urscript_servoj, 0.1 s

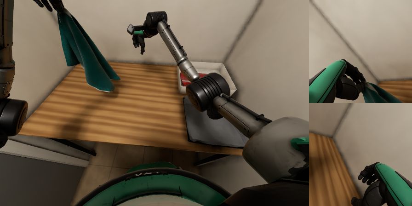R joints 68 -3 -25 54 26 -63 -3, 720 4 234, 21 11 -97, 86 44 24, 46, tips 15 16 124, 21 77 125, 4 77 125, -13 78 122, -28 80 109. L joints 68 30 -30 111 5 -103 42, 588 239 438, 48 21 -85, -78 -35 -53, 0, tips 15 -46 122, 21 -58 126, 5 -55 125, -13 -50 121, -28 -52 109. Torso joints 282. Base. Head -7 49. Camera 114 -9 527, 59 -8 -81, -12 -99 1
servoj([1.1830, -0.0530, -0.4340, 0.9470, 0.4463, -1.0939, -0.0590]) # right
rq_move(133) # right
set_thumb([0.015, 0.016, 0.124]) # right
set_index([0.021, 0.077, 0.125]) # right
set_middle([0.004, 0.077, 0.125]) # right
set_ring([-0.013, 0.078, 0.122]) # right
set_little([-0.028, 0.080, 0.109]) # right
servoj([1.1847, 0.5289, -0.5234, 1.9298, 0.0895, -1.8037, 0.7416]) # left
rq_move(255) # left
set_thumb([0.015, -0.046, 0.122]) # left
set_index([0.021, -0.058, 0.126]) # left
set_middle([0.005, -0.055, 0.125]) # left
set_ring([-0.013, -0.050, 0.121]) # left
set_little([-0.028, -0.052, 0.109]) # left
set_torso([0.282])
set_base([0.000, 0.000, 0.0000])
set_head([-0.1194, 0.8515])

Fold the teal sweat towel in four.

servoj([1.1827, -0.0528, -0.4340, 0.9479, 0.4463, -1.0942, -0.0589]) # right
rq_move(132) # right
set_thumb([0.015, 0.017, 0.124]) # right
set_index([0.021, 0.078, 0.125]) # right
set_ring([-0.012, 0.077, 0.122]) # right
set_little([-0.028, 0.079, 0.109]) # right
set_thumb([0.020, -0.077, 0.102]) # left
set_index([0.020, -0.034, 0.114]) # left
set_middle([0.005, -0.044, 0.120]) # left
set_base([0.000, 0.000, 0.0005])
